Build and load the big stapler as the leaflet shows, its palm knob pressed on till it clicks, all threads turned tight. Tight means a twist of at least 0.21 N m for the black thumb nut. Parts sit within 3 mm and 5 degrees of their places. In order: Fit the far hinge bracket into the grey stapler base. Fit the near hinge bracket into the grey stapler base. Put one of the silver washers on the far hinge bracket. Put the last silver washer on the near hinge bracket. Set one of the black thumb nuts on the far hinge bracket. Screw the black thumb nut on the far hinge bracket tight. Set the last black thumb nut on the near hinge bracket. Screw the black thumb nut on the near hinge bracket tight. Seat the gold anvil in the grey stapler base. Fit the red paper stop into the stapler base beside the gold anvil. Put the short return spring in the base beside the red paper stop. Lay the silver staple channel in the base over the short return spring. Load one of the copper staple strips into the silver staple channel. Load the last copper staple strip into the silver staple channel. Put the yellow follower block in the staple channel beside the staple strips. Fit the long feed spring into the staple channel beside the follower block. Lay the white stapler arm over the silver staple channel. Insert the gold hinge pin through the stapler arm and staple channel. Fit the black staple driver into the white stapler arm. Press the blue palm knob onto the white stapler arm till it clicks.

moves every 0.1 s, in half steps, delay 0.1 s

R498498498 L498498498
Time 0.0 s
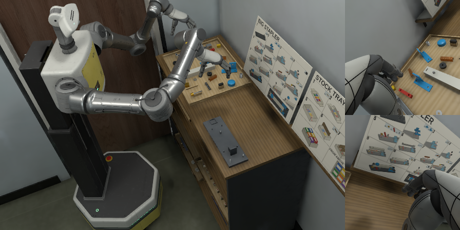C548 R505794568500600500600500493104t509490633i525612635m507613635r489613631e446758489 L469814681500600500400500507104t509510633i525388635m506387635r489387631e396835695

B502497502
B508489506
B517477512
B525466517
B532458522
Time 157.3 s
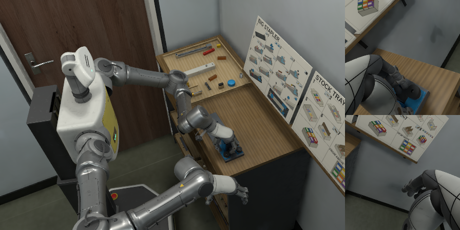C548 R503802413500600500600500509104t509490633i525612635m507613635r489613631e408750358 L508853505501600500401501511035t515473634i526419636m507424635r489456571e456823592

L488500447t500502500
L480500443t500501500i500510499m500500499
L493498471i500510499m501503499
L522498508i500504500m501510498
L531498527i500499500m500512497
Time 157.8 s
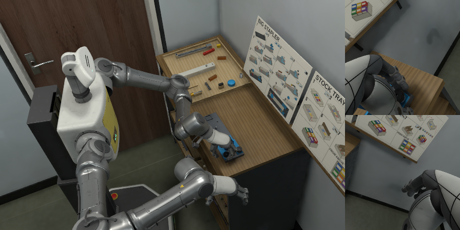C548 R503802412500600500600500509104t509490633i525612635m507613635r489613631e408749358 L508854497500600500401500512035t514475634i526426635m507419636r489456571e458823585

L520498521m499509497
Li500498500m500501500
Lm500498501
Lm500497501
hold
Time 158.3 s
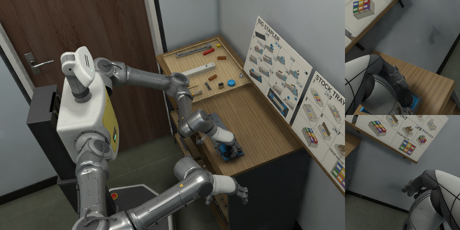C548 R503802413500600500600500509104t509490633i525612635m507613635r489613631e408749358 L511854500500600500401500511034t514474634i526424635m507425635r489456571e458823586

hold
L498498498
L498498498
hold
hold
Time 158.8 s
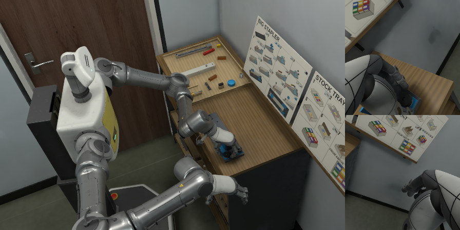C548 R503802413500600500600500509104t509490633i525612635m507613635r489613631e408749358 L511854499500600500401500511034t514474634i526424635m507424635r489456571e458823586

hold
L476498525500498500500e494502521
L460498540500496500500e486506537
L475498517
L494500479i498509499
L492500453i498513499
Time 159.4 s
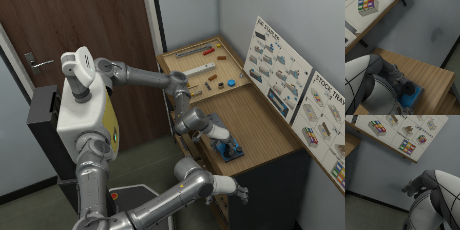C548 R503802413500600500600500509104t509490633i525612635m507613635r489613631e408749358 L507853503501600500400501509039t514474634i526415636m507424635r489456571e457823588

L485498448i499512499
L521500460i499510498m501506499
L564500480i500502499m501511498
L554498517i501497500e513480502
L516498542i501496501m500501500e498492533
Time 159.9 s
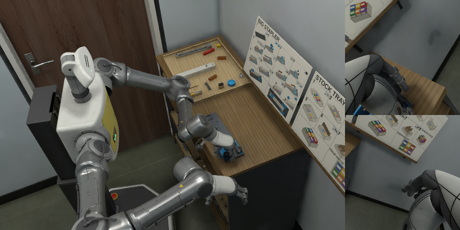C548 R502802412500600500600500509104t509490633i525612635m507613635r489613631e408750358 L514854494500600500400500510032t514475634i525428634m507425635r489456571e460821580

L504498556i500497501m500498501e492498544
L511498561e492496544
L475500543t501492499m500499500
L435504522t501492499
L443504488t500497500
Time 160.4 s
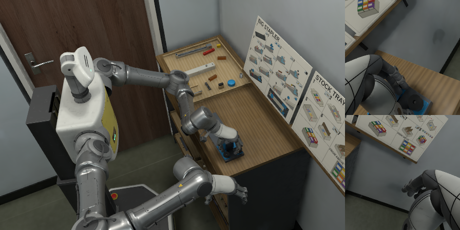C548 R503802413500600500600500509104t509490633i525612635m507613635r489613631e408750358 L511853504500600499400500510034t514475634i525424636m507425635r489456571e457823591

L479498463t500501500
L488498447i501507499
L485500448t500501500i501510499
L521500460i500508499e517486460
L564498480i500502500m500510498e521472472
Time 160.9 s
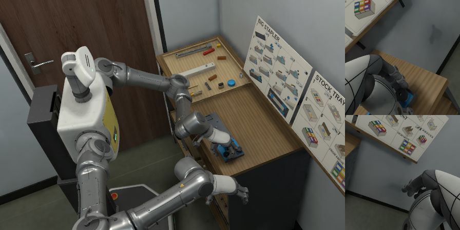C548 R503802413500600500600500509104t509490633i525612635m507613635r489613631e408749358 L508854495500600500400500510035t514475634i526426635m507420636r489456571e459823581

L553496515i500499500m500505499
L516498542i500498500m500501500
L504500556i500498500m500499500
L513500561
L475500543t501492499
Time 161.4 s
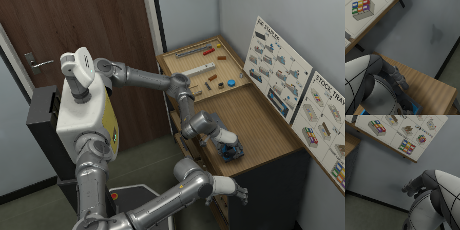C548 R502802413500600500600500509104t509490633i525612635m507613635r489613631e408750358 L515853501500600500400500510041t513481635i526424635m507425635r489456571e459821587

L433504522t501492499e483518528
L443502488t501497500
L481498463t500500501
L488498447t500501500i500508499
L485500448t500501500i500510499
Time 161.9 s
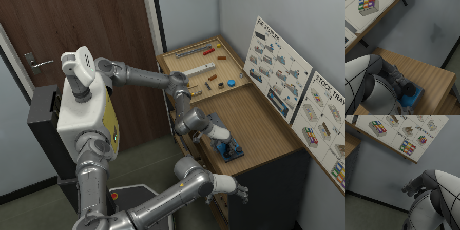C548 R503802413500600500600500509104t509490633i525612635m507613635r489613631e408750358 L507854501501600500400501509038t514474635i526418636m506422635r489456571e458823586

L521500460i499508499m501506499
L564500480i500502500m501511498
L553498515i500499500e511478502
L516498542i500498500m500501500
L506498556i500498500m500499500
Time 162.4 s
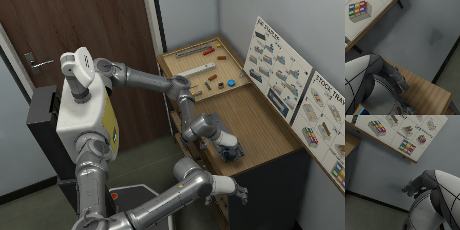C548 R503802412500600500600500509104t509490633i525612635m507613635r489613631e408749358 L514854495499600500401500510034t514476634i526425635m507425635r489456571e460821583

L513498561
L476498545t501492499
L433502522t502491499m499497501
L443502488t500497499m499497501e495514495
L481498463t500501500m500499501
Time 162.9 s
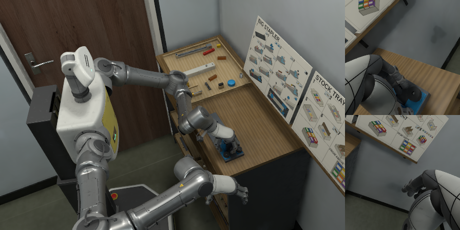C548 R503802413500600500600500509104t509490633i525612635m507613635r489613631e408750358 L508854505501600499400501509035t515473634i526419636m507424635r489456571e456824590

L488500445i501508499
L484500444i501510499
L521498458i500510499
L561498477i500503500m501511497
L553498515i500498500m500506498e511478502
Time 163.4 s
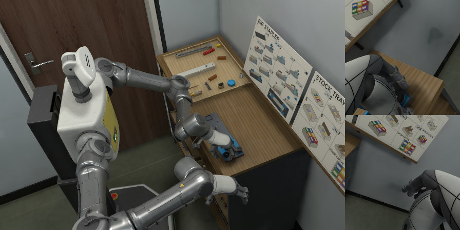C548 R503802413500600500600500509104t509490633i525612635m507613635r489613631e408750358 L510854494500600500400500509034t514475634i526427635m507422636r489456571e460822580

L517498540m500501499
L506498554m500499500
L512498565
L475500555m500499501
L433500534
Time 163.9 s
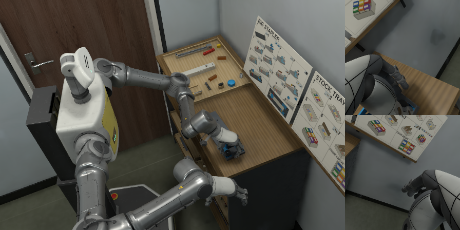C548 R502802412500600500600500509104t509490633i525612635m507613635r489613631e408750358 L515854502500600500400500509036t514477634i526424635m507424635r489456571e458822589

L441500490e495512495
L476500460
L483500442i498518499
L481500438i498516498m502505498
L517498450i498511498m504512497
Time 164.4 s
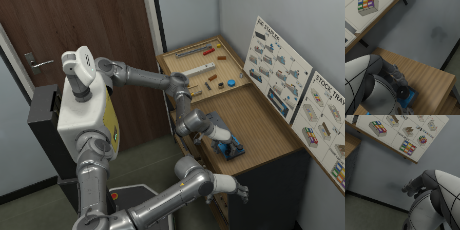C548 R503802413500600500600500509104t509490633i525612635m507613635r489613631e408749358 L507854497500600500400500509039t514475634i526426635m506413637r489456571e458824583

L563498478i499500500m502515496
L556498516i500495501m500504499e513478504
L518500544i501495501m500499501
L504498554m499497501
L507496550
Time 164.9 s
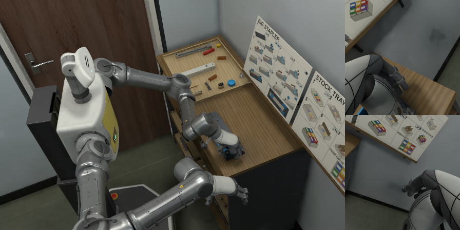C548 R503802413500600500600500509104t509490633i525612635m507613635r489613631e408750358 L514854498500600500401500510034t514475634i525425635m507426635r489456571e459821585

L475498541
L436500518t501494499
L445500486
L479500465t500499500e510498468
L485500450i499512499m501502500
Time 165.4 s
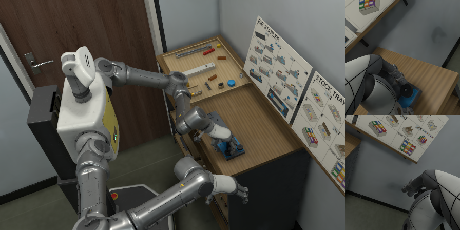C548 R503802413500600500600500509104t509490633i525612635m507613635r489613631e408750358 L508854504501600500400501509040t515474634i526414636m506422635r489456571e457824588

L483498448i499511499m502503500
L519498456i499507499m503508499
L559498479i500501500m501512498
L549498514i500497500m500503499
L515498538m500499500
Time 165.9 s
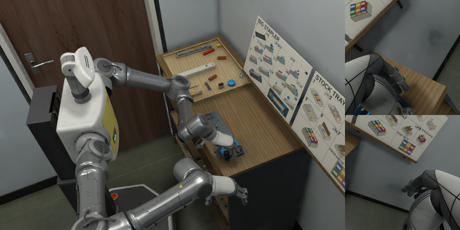C548 R503802412500600500600500509104t509490633i525612635m507613635r489613631e408750358 L514854495500600500400500510032t514475634i525426635m507426635r489456571e460821581

L505498548
L514498544e497490531
L519500537
hold
L506500509t502491499
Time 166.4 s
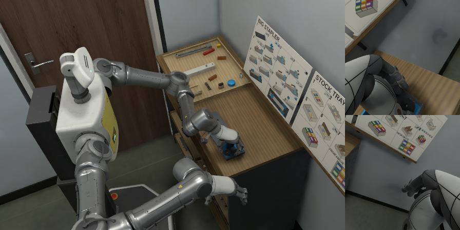C548 R502802413500600500600500509104t509490633i525612635m507613635r489613631e408750358 L516854503500600500400500510041t513482635i525424635m507424635r489456571e459821588

Lt502489499
Lt502489499m499499500
L500498500t502488499
L486498488t502488498
L465498474t502488498
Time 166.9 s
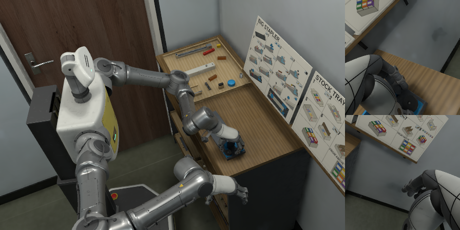C548 R503802413500600500600500509104t509490633i525612635m507613635r489613631e408750358 L515854503500600500400500510037t514477634i525424635m507423635r489456571e459821588

L462498472500490500500t502489498
L479498485500478500500t500498500
L493498497500470500500t499505501
L498498500500468500500t499507501m500503499
L496498501500468500500m500504499
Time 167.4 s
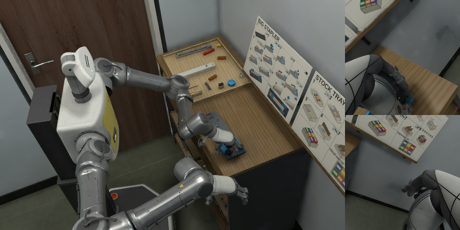C548 R503802413500600500600500509104t509490633i525612635m507613635r489613631e408750358 L511854499500600500400500495032t515471634i525424635m507420636r489456571e458824580

L496498501500468500500m500505499
L496498501502468500500m500506499e503502463
L496498501502468500500m500508498e508492466
L496500503502476500500m499509498
Lm498510498
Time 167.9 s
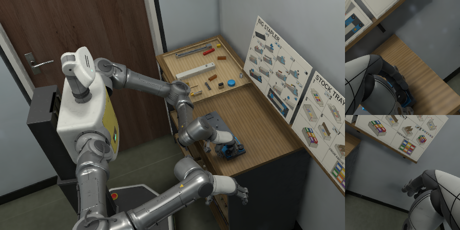C548 R503802413500600500600500509104t509490633i525612635m507613635r489613631e408749358 L511854499500600500405500468036t515474634i525424635m509419636r489456571e459825573

Lt500501500m498511497
Lm498512497
Lm498513496
L497498509m498514496
L502498514m497515496
L506498519m497515496e504492509
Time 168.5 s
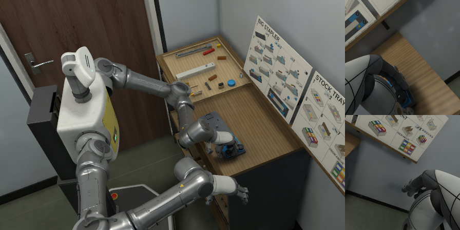C548 R503802413500600500600500509104t509490633i525612635m507613635r489613631e408749358 L512854499501600500406501466036t514475634i525424635m508420636r489456571e459825573

L507500519m498514496e504492509
L504498511e503494506
Lm500505498
Lm500501499
L498498500m500499500
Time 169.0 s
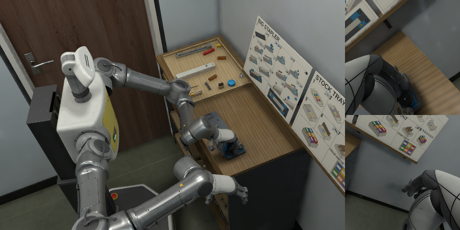C548 R503802413500600500600500509104t509490633i525612635m507613635r489613631e408749358 L513854502500600500406500466030t514475634i525424635m505432633r489456571e459824575

Lm501500500
L498498502498498500500t501497501i500503501m501497502
L498498500500494500500t501495500i500504500m501496502
L498498500500494500500t501495500i500505500
Lt501495500i500506500
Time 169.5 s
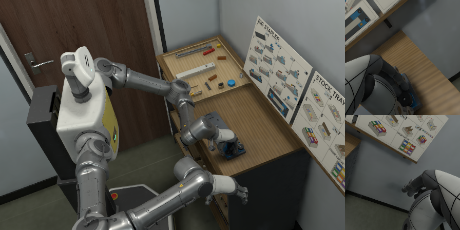C548 R503802413500600500600500509104t509490633i525612635m507613635r489613631e408750358 L513854502500600500407500463027t515471634i525428635m506428635r489456571e460824574

Lt501496500
Lt500501500i500505500
hold
Lt501489497i499505498m500504498
Lt502478494i499510497m500509497r500500497
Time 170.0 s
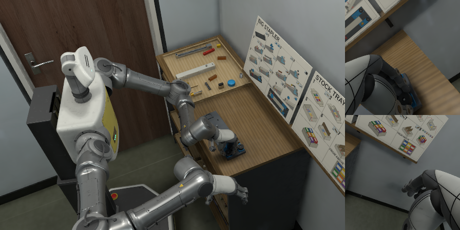C548 R503802413500600500600500509104t509490633i525612635m507613635r489613631e408750358 L513854502500600500407500463023t515470634i525433636m506428635r489456571e460824574

Lt502479494i499510496
L498498502500510500500t502478493i498512496m500508498r500500497
L498498502500526500500t502474491i497514495m500510496r500500497
L498498502500536500500t503470488i497515494m500512495r500500497
L498498502500538500500t504466485i497517493m499513494r500500497
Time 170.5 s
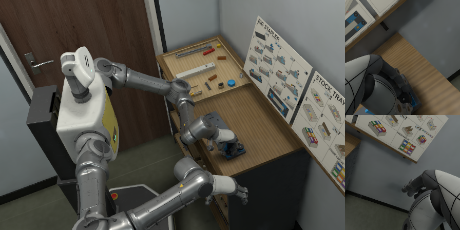C548 R503802413500600500600500509104t509490633i525612635m507613635r489613631e408750358 L513854502500600501402500479018t516467634i525434635m506431634r489456565e460823578

L498498502498538500500t504462483i497519492m499515493r500499497
L498498502498540500500t504461481i497520491m500516492r500499497e502484542
L500498502498540500500t504461482i497520492r500499497
L500498502500540498500t504462482r500499498
L500496500500540498500t504462481m500516493
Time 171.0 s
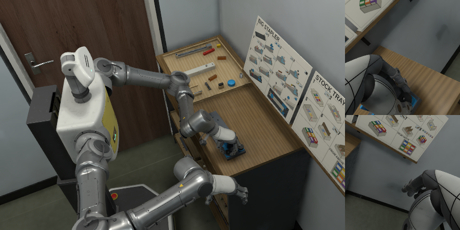C548 R503802413500600500600500509104t509490633i525612635m507613635r489613631e408750358 L513854502500600500400500509016t516466634i526435635m506432633r489455561e459820588

L500498500500540500500t504462481r500499499
L500498500498540500500t504462482
L500496500498540500500t504462482
L500496500498542500500t504462482e501476530
L500498500500542500500t503462482
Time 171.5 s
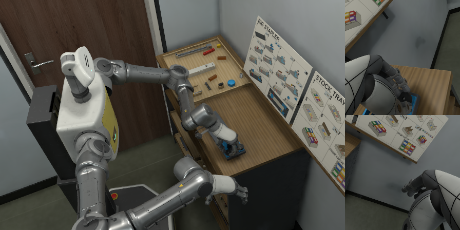C548 R503802413500600500600500509104t509490633i525612635m507613635r489613631e408750358 L513854502500600500411500545016t516466634i526435635m505432633r489454560e459816596

L500498500500542500500t503462481
L500496500498540500500t503462481
L500496500498530498500t503462482
Lt503462481
Lt503462481
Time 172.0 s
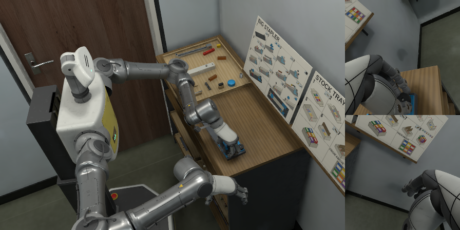C548 R502802413500600500600500509104t509490633i525612635m507613635r489613631e408750358 L512854502500600500423500564015t516465633i526436635m505432634r489454560e459812600

Lt503462481m501516492
L498498502500500500500t503462482i496517493
Lt502462482m500517492
Lt502463482
Lt502463482
Lt502463482
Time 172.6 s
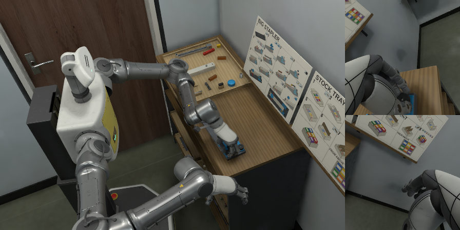C548 R503802413500600500600500509104t509490633i525612635m507613635r489613631e408750358 L512854502500600500423500563015t516465633i525436635m505431634r489454560e459812600

L498498502500500500500t502463482
Lt502463482
Lt501464482
Lt501463482
Lt501464482
L498498502t501464482m501518491
Lt501464482
Lt500464483
Lt500473489i498513495m499513494
L503498504500502500500t500492498i500504499m499504499
L505496503500504500500t500501500i500499500m499500500
L505496505m500499500
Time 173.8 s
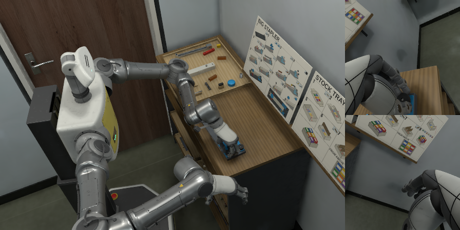C548 R502802413500600500600500509104t509490633i525612635m507613635r489613631e408750358 L512854501500600500423500564019t516468634i525435635m506430634r489454560e459812600

Lt500499499i499499500
Lt500499499i500499500m501499500
Lt500500499i500497500m500496500
L500498502t499506500i500491500m500492501r500501504
Lt499506500i500490500r500501506
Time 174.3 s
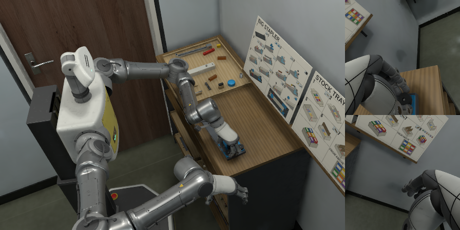C548 R503802413500600500600500509104t509490633i525612635m507613635r489613631e408750358 L513854502500600500423500564027t515471633i525430635m506425634r489454561e459812600

Lt499506501i500494500m501497501r500501506
Lt500502501r500501506
Li501500500m500501500r500501505
Lt500498500m500502500
Lr500501502
